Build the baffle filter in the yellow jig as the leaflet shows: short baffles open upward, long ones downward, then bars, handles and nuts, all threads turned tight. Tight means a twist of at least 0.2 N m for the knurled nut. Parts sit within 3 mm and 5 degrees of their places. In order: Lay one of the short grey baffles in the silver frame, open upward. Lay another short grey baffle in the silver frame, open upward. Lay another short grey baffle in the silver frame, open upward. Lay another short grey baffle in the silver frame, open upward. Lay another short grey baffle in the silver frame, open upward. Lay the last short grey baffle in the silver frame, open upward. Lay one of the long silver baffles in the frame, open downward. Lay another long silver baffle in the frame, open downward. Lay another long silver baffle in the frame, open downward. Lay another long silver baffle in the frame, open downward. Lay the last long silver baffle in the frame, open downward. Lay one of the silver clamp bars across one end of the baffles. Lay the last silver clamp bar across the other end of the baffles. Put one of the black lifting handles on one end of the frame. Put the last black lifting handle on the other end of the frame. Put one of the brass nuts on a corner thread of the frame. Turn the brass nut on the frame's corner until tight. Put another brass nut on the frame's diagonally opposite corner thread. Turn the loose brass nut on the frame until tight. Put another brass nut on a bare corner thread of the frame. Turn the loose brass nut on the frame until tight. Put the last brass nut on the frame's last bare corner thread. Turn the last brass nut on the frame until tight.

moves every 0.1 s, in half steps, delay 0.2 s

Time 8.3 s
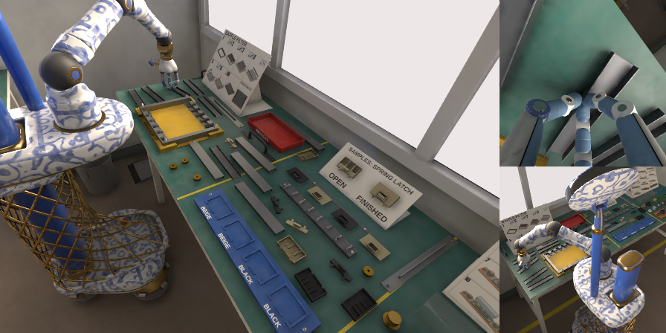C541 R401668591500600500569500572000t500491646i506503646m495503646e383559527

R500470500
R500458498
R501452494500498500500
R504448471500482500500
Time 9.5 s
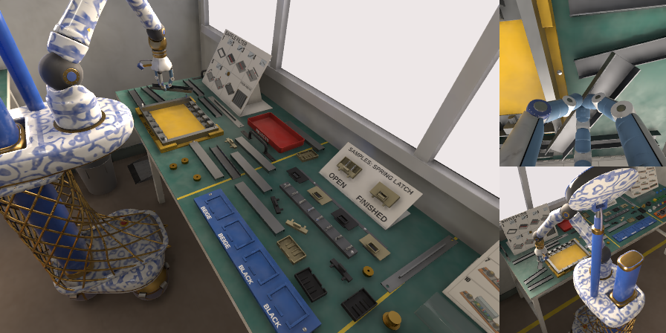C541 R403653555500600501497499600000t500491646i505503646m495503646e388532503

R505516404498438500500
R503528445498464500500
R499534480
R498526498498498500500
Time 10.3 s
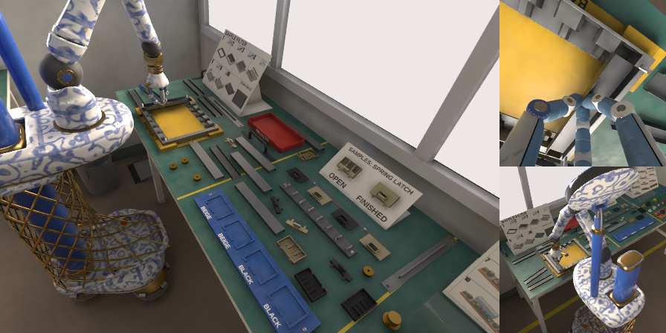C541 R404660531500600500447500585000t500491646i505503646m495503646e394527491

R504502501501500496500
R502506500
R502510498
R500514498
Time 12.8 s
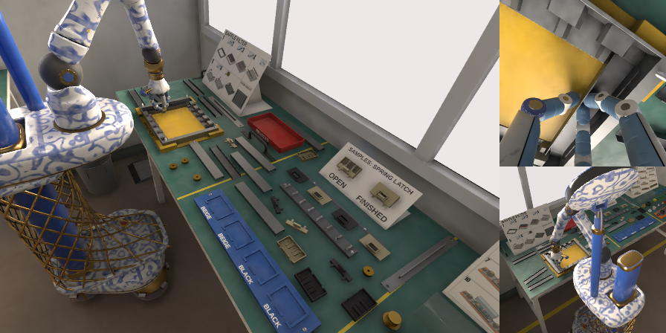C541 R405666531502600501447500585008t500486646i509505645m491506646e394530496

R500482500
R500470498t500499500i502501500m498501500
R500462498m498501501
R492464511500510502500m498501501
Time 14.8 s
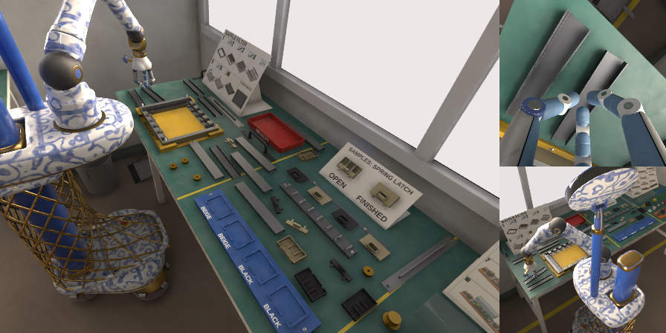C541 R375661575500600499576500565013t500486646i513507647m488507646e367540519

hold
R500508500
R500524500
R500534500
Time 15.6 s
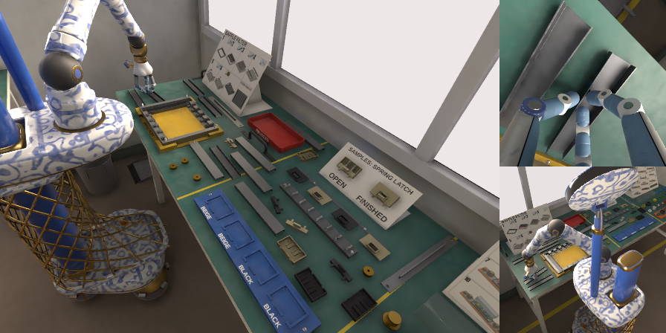C541 R375668575500600500576500565013t500486646i513507647m488507646e367543522

Ri500501500
hold
Rt500504500i496498500m504498500
hold
Rt500504500i496498500
Rt500499500i496498500m504498500
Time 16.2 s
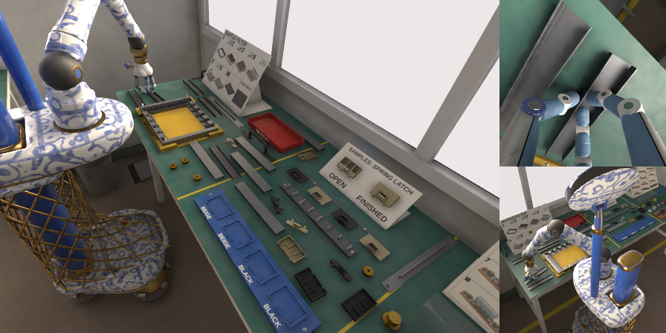C541 R375668575500600500576500565011t500487646i512507646m488507646e367544522

Ri496498500m504498500
Ri496498500
Rt500501500i499500500m501500500
R500504498t500508496i491495494m509495494
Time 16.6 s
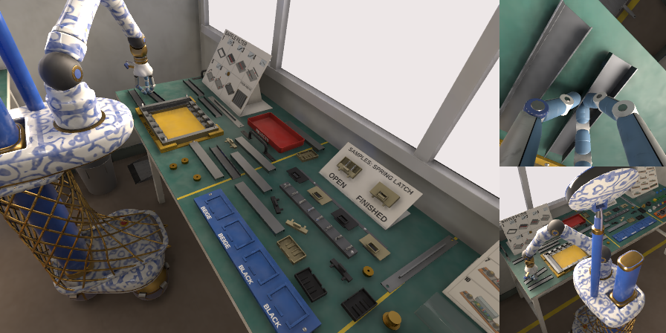C541 R375668575500600500576500565003t500488647i507504647m492504647e367544522

Rt500515492i483490487m517490487
Rt500519489i477487482m523487482
R500492498i478488483m522488483
R500476498
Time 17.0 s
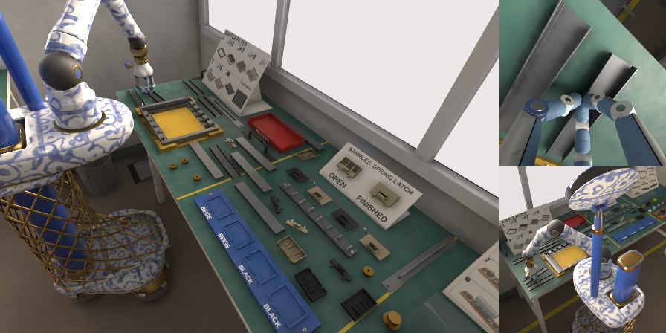C541 R375668575500600500576500565000t500490645i505503645m494503645e367544522

R500458500
R500448500m521488484
R510446484500488500500
R528448459500470500500
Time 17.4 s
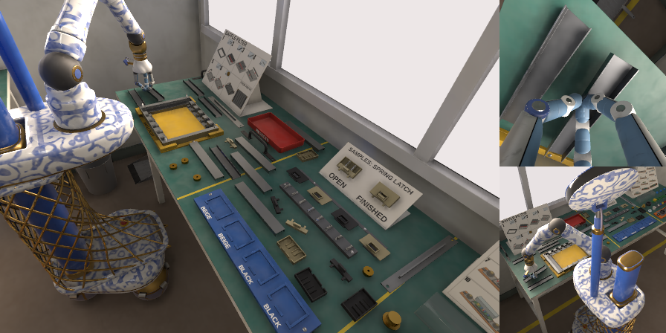C541 R375661575500600500576500565000t500491645i505503645m494503645e367540519

R550460429498448500500
R566478403498428498500
R573492387498416498500
R576498381498412500500
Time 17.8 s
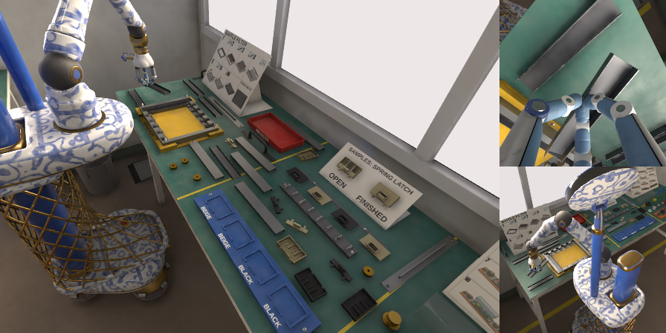C541 R382653565500600501555500583000t500491645i505503645m494503645e371532511

R579500382498412500500
R579500382498412498500
R573504385498416498500
R568510394498422498500
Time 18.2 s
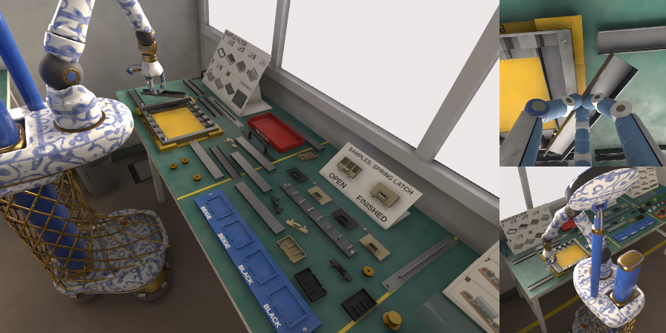C541 R398653540500600501495499600000t500491645i505503645m494503645e383525496

R552522421498440498500
R526534461498470500500
R506532489498492500500
R502518500
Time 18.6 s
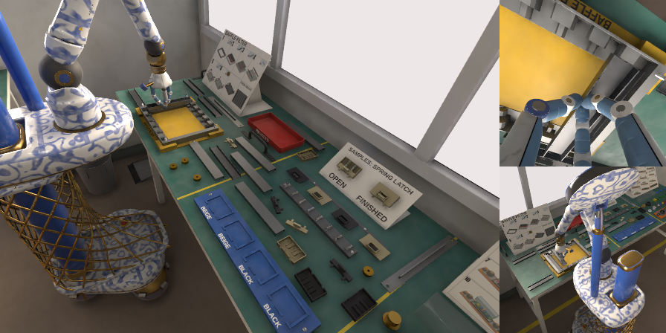C541 R411656521500600500448499585000t500491645i505503645m494503645e393523483

R500504500500500498500
hold
hold
R500502502502498500500
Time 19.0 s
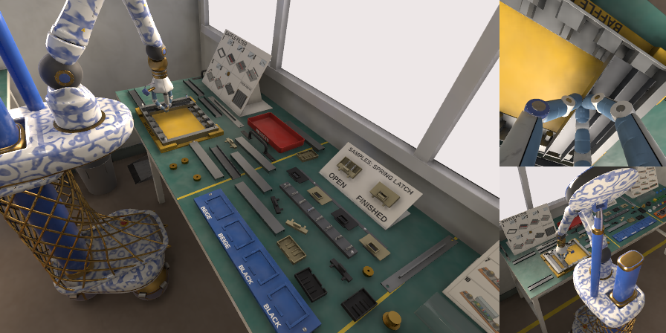C541 R411660520500600500447500585000t500491645i505503645m494503645e396525485

R500504502
R498508502502498500500
R498510500
R500514500
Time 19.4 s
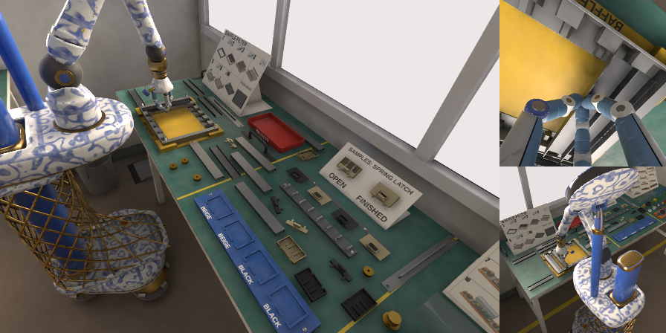C541 R411661521500600501446499584000t500491645i505503645m494503645e396526486

R500516500
R500516500
R500514500
R500512500
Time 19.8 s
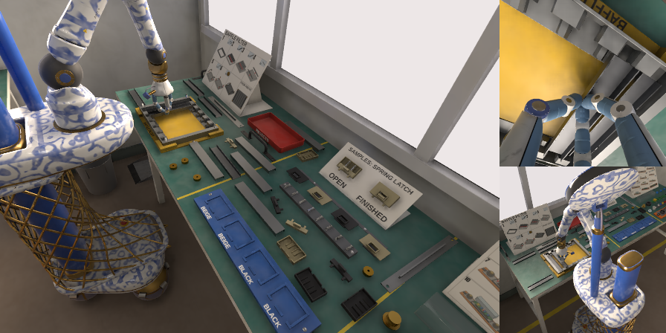C541 R411664521500600501446499584000t500491645i505503645m494503645e397527487

R500510500
R500506500
R500504500
hold
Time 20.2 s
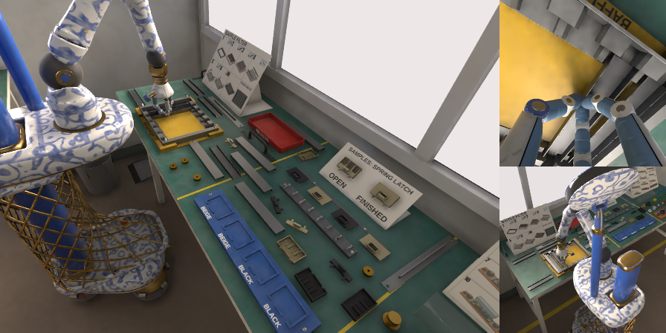C541 R411666521500600501446499584000t500491645i505503645m494503645e399529490

hold
Rt500513493i484491488m517491488
Rt500504498i494497497m506497497
Rt500499500i501500500m499500500
Rt500499500i501501500m499500500
Rt500499500i501501500m499501500
Rt500498500i502501500m498501500
hold
Ri502501500
Rt500501499m499500500
Ri502500500
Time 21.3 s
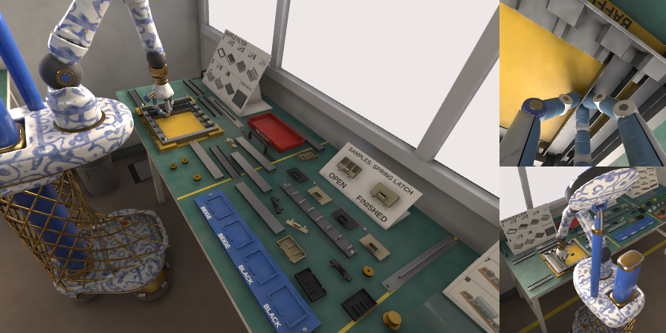C541 R411666521500600501446499584005t500487645i508505645m492505645e398529490

Ri502500500m499500500
R502488498
R502474498
R500464500i499500500
R495462505500504500500t500499501i502502501m498501501
R476464526500524502500m497502501
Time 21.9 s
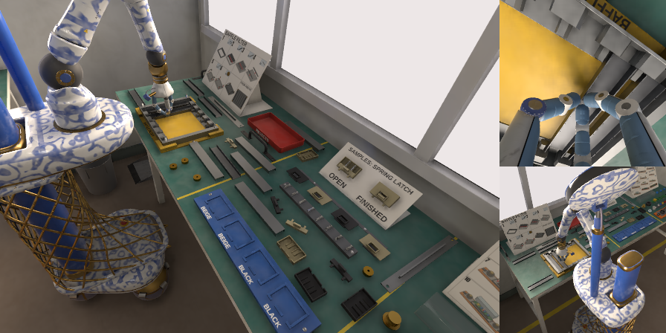C541 R411664521500600501446499584006t500488645i509505645m491505645e398527488

R450470554500548502500t500498501i503502501
R426480581498570502500
R412492597498584502500m499501500
R407498602500592502500
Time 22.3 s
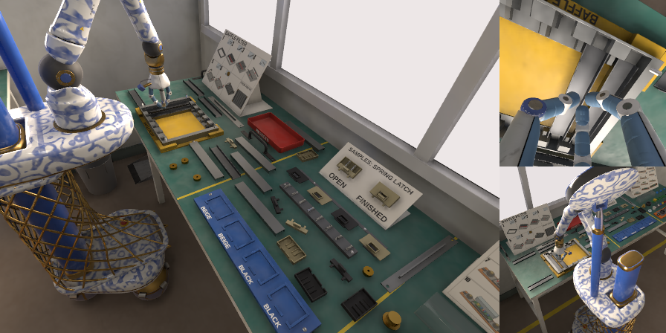C541 R404656529500600501467499594011t500486646i511507646m488506646e388523490

R405500602500594502500
R405500602502594502500
R407502602502592502500
R412506595502586502500
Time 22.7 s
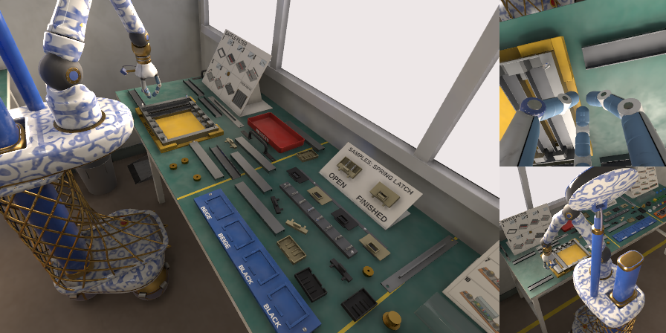C541 R384655550500600500533500595012t500486646i512507646m488507646e373527505

R422514583500576502500
R446524557502554502500
R471528533502530500500
R490518512502512500500
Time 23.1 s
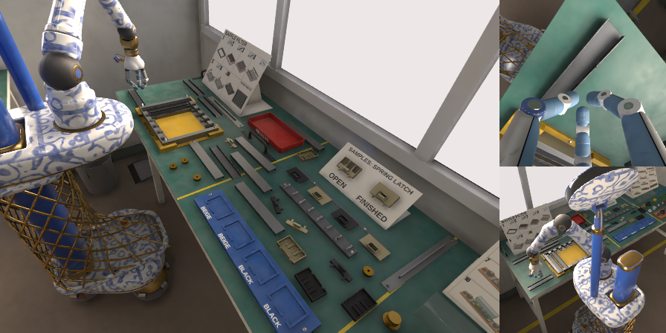C541 R368657567500600499576500564012t500486646i512507646m488507646e362533513

hold
R502502500
R502500500
R500502500
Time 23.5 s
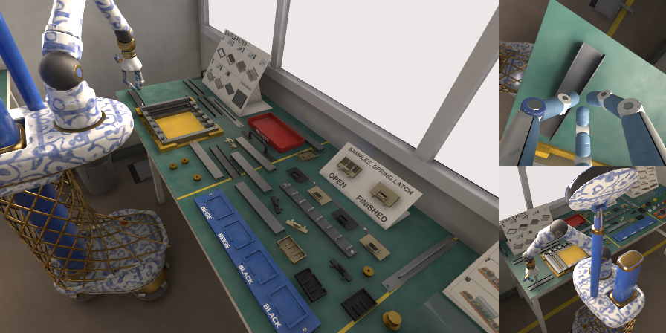C541 R364661571500600500585500553012t500486646i512507646m488507646e358537517

R502516498
R504530497
R504536499
R500530500
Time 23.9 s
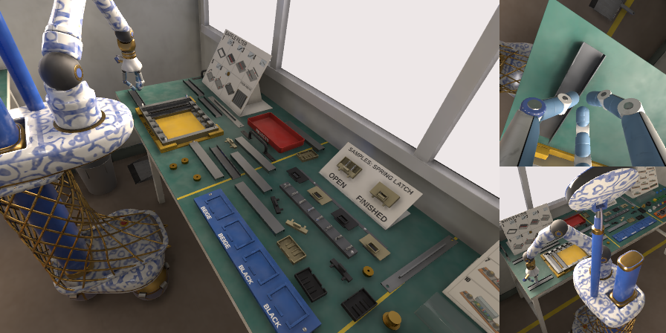C541 R365663571500600500585500553012t500486646i512507646m488507646e359539519

R500516498
R500504498
hold
hold
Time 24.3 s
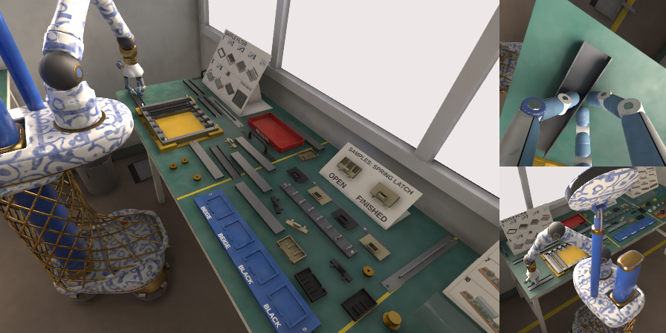C541 R365668571500600500585500553012t500486646i512507646m488507646e359541521

Rt500504500i496498500m504498500
hold
Ri496498500m504498500
Rt500504501i496497500m504497500
Rt500499501i496497500m504497500
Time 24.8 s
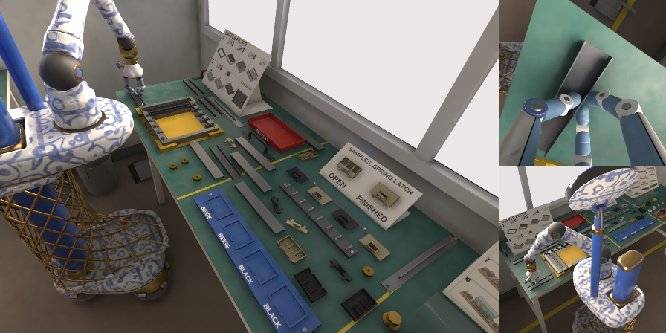C541 R365668571500600500585500553006t500489646i509506647m490506647e359541521

Ri500499500m505497500
Rt500505497i495496496m506496496
R500502500t500513493i486491490m513492490
Rt500519489i478487483m520487483
